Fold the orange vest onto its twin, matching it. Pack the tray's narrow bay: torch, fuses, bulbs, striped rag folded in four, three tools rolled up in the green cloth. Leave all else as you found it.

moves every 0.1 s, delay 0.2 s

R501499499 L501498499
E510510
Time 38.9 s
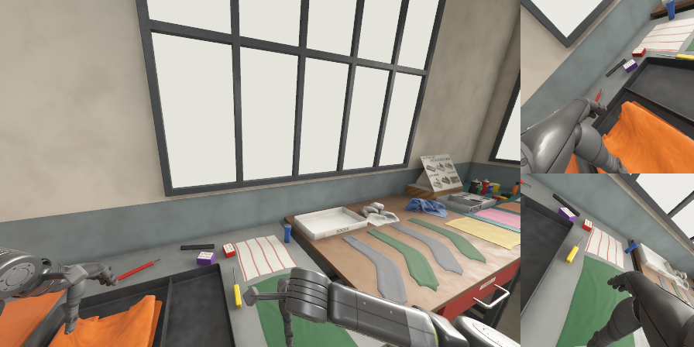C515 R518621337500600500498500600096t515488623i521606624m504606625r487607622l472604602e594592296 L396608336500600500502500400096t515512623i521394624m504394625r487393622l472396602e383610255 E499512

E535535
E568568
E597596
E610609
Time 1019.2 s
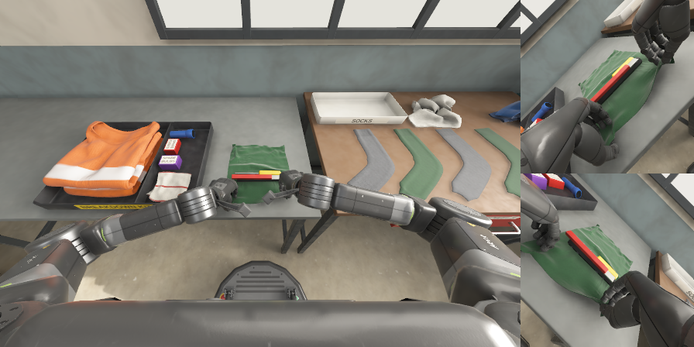C555 R522633322500600500479500598000t517544622i521557626m504552624r488548622l472550609e605595283 L475637318501600503479503402030t515475623i521430625m504428625r487430622l472428609e394603272 E500552

L500501501t504472485i500517494m501511497r500505500l500504500
L500501501t502488495i500512496m500507499r500505500l501505500
L500502501t501495499i500509498m500502501r500506500l501506500
L500503501t500501502i500506500m500500502r500506500l500506500
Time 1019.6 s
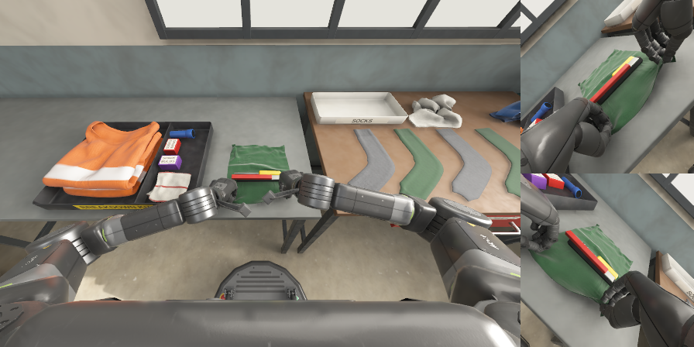C555 R522633322500600500479500598000t517544622i521557626m504552624r488548622l472550609e605595282 L475638318500600503479503402000t517447615i521442622m505442621r487436622l472433609e394603271 E500552

Lt500506504i500503500m500499502r500505500l500505500
L500504500t500508505i500501501m500498502r500504500l500504500
Lt500509505i500500501
Lt500509504i500499501r500502500l500502500
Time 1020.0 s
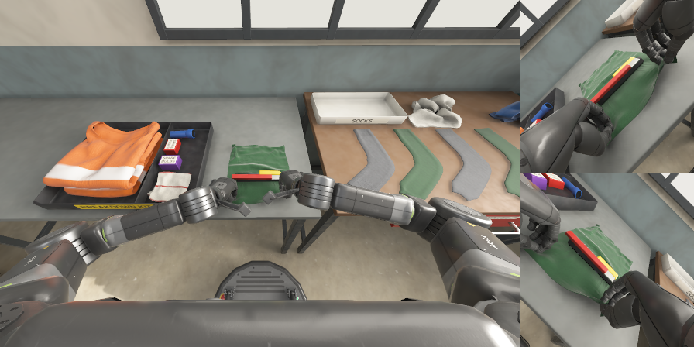C555 R522633322500600500479500598000t517544622i521557626m504552624r488548622l472550609e605595283 L475638319501600504479504402000t516450618i521443623m505442623r487442622l472440609e394603271 E500552

Lt500507502
Lt500506502i500497502r500501500l500501500
L500499500500500500500
Lt500506503i500496502m499498502
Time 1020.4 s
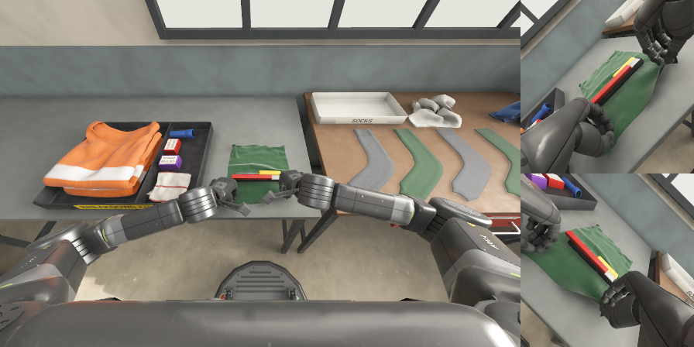C555 R522633322500600500479500598000t517544622i521557626m504552624r488548622l472550609e605595283 L475638319501600504479504402000t515458621i521445623m505442623r487444622l472442609e394603271 E500552

L500500499t500505502r500501500l500501500
L500498499t500503501
L501496499i500499500m500501500r500502500l500502500
L501493500
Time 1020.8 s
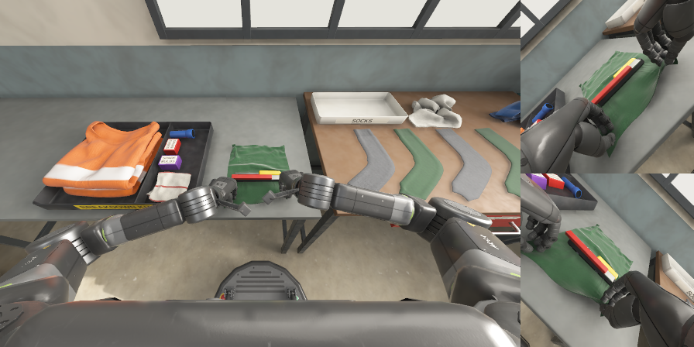C555 R522633322500600500479500598000t517544622i521557626m504552624r488548622l472550609e605595283 L475637319501600504480504402005t515461623i521442625m504440625r487445622l472443609e394603271 E500552

L501492500
Lt500507500i500494500m500495500r500491499l499490500
Lt500509500i500492500m500492500r501491499l500488500
L500499500r500490500
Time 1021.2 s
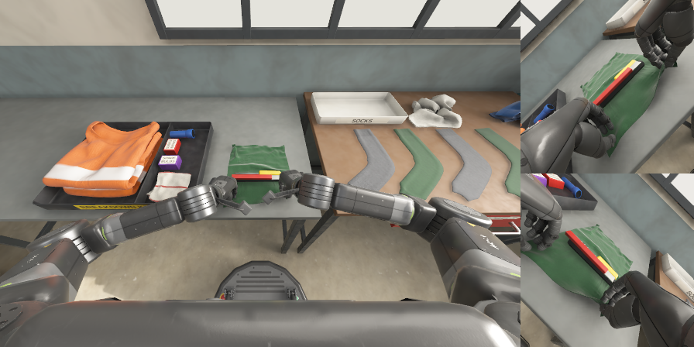C555 R522633322500600500479500598000t517544622i521557626m504552624r488548622l472550609e605595283 L476635319501600504480504402008t515464624i521441625m504441625r487446622l472444609e395603272 E500552

Lr500493501l501495500
hold
L501499499501500500500t500507500i500494500m500494500r500492500l500493500
L503497499502500500500t500509500i500492500m500492500r500492500l500491500
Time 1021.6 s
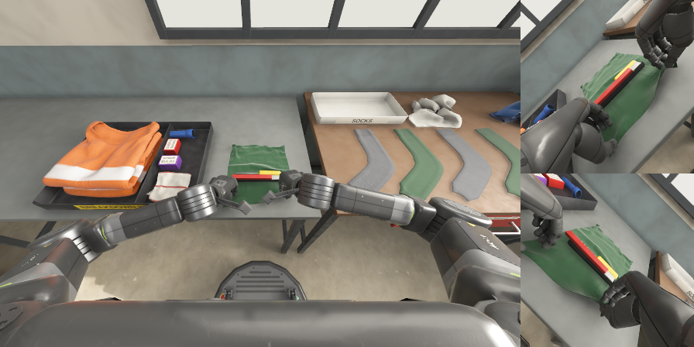C555 R522633322500600500479500598000t517544622i521557626m504552624r488548622l472550609e605595283 L476635319501600504479504402024t515472624i521434625m504433625r488433622l473432610e395603272 E500552

L504497498503500500500
L504496498504500500500r500497500
hold
hold
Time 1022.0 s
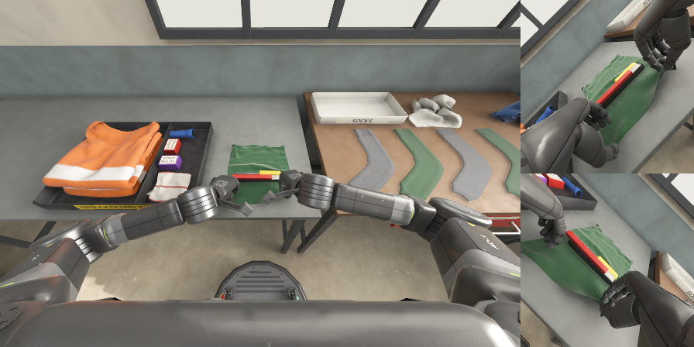C555 R522633322500600500479500598000t517544622i521557626m504552624r488548622l472550609e605595283 L477634318501600508479508402040t515480624i521426625m504426625r487426622l472423610e396604272 E500552

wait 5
L501501499
L501503498
L500505498500500499500
L500504498
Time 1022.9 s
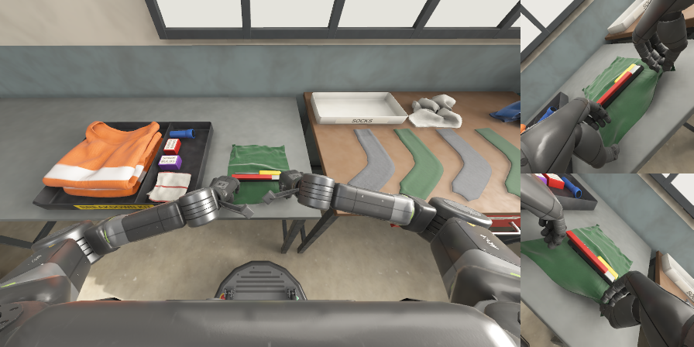C555 R522633322500600500479500598000t517544622i521557626m504552624r488548622l472550609e605595283 L477635318501600509479509403040t515481624i521426625m504426625r487425622l472423610e396604272 E500552

L500502499
L500500499
hold
hold
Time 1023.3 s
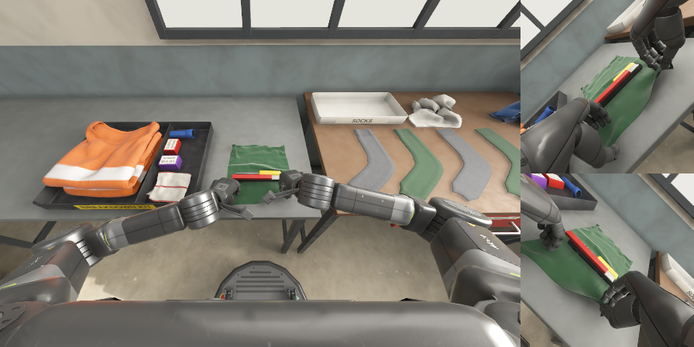C555 R522633322500600500479500598000t517544622i521557626m504552624r488548622l472550609e605595283 L477636318502600509480509403040t515481624i521426625m504426625r487425622l472423610e396605271 E500552

L500500500
L500502500
L500503500
L500503500
L500503500
Lt500500501
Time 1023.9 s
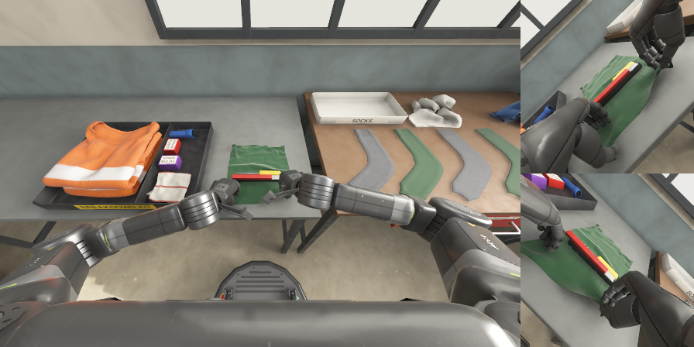C555 R522633322500600500479500598000t517544622i521557626m504552624r488548622l472550609e605595283 L477637318502600509480509403040t515481624i521426625m504426625r487425622l472423610e396605270 E500552

hold
Lt500500501
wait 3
L500502502
L500502503
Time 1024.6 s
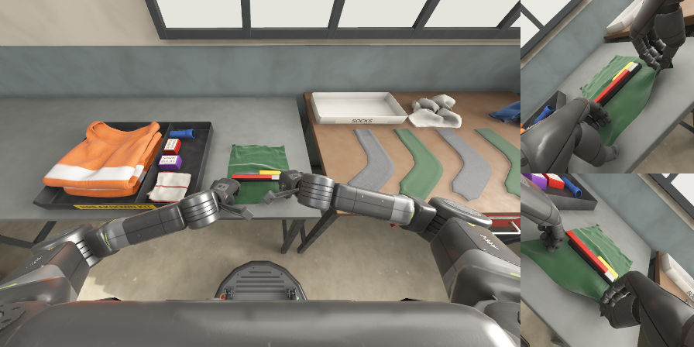C555 R522633322500600500479500598000t517544622i521557626m504552624r488548622l472550609e605595283 L477637318502600508479508402040t515481624i521426625m504426625r487425622l472423610e396605271 E500552

L500502504
L501502505t500498500
L501502505
L501501505
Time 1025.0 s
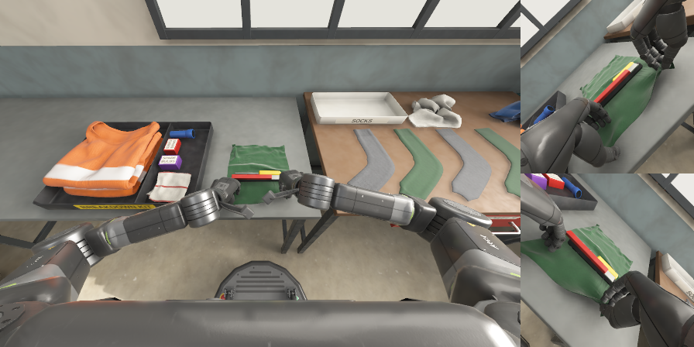C555 R522633322500600500479500598000t517544622i521557626m504552624r488548622l472550609e605595283 L478637319502600508479508402043t515483625i521426625m504426625r487425622l472423610e396605271 E500552

L500501505t501496500
L501501505t501495500
L501501505
L501501504
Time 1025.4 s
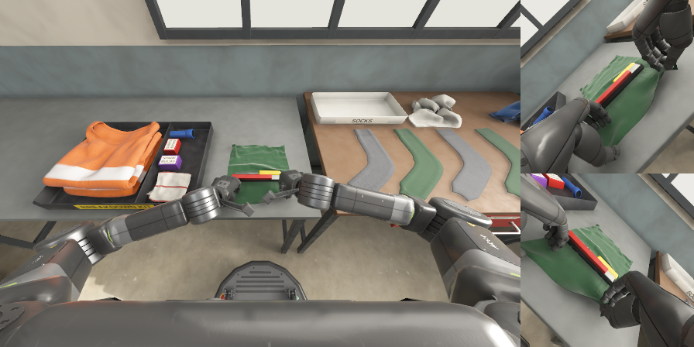C555 R522633322500600500479500598000t517544622i521557626m504552624r488548622l472550609e605595283 L478637320502600508479508402041t515482625i521426625m504426625r487425622l472423610e396605272 E500552

L501502504
L501502504t500498499
L500502504
L500501504
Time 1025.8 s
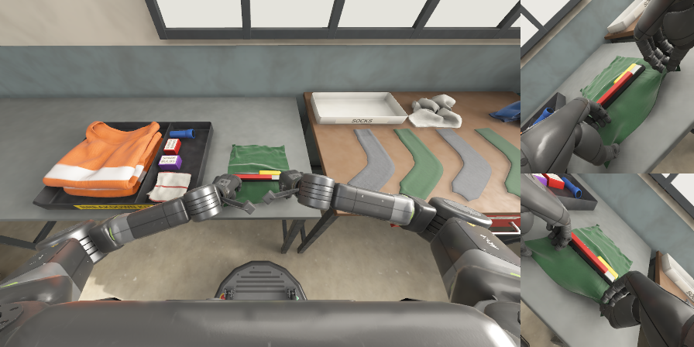C555 R522633322500600500479500598000t517544622i521557626m504552624r488548622l472550609e605595283 L478637322502600508479508403040t515480625i521426625m504426625r487425622l472423610e397605273 E500552

L500501502
Lt499499500
Lt499500500
hold
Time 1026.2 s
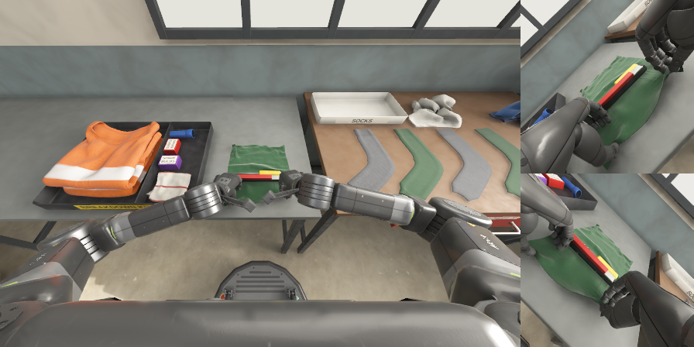C555 R522633322500600500479500598000t517544622i521557626m504552624r488548622l472550609e605595283 L478637323502600508480509402038t515479624i521426625m504426625r487425622l472423610e397605273 E500552

Lt499501500
L500502500
hold
L499503500
Lt500501501
hold
Lt500502501
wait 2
Lt500496500i500504500m500505500r500505500l500504500
Lt500495500l500509500
Li500504500m500505500r500505500l500504500
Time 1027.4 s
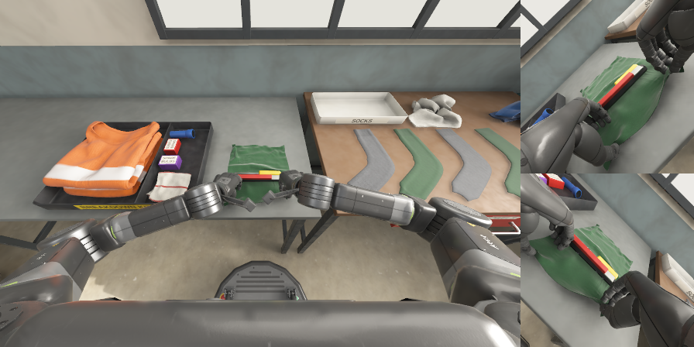C555 R522633322500600500479500598000t517544622i521557626m504552624r488548622l472550609e605595283 L478637323502600508480509402039t515480624i521426625m504426625r487425622l472423610e397605273 E500552

Lt500495500i500504500m500505500r500505500l500504500
L500503500t500494499i500504500
Li500504500l500503500
Lt500494499i500501500r500504500l500505500
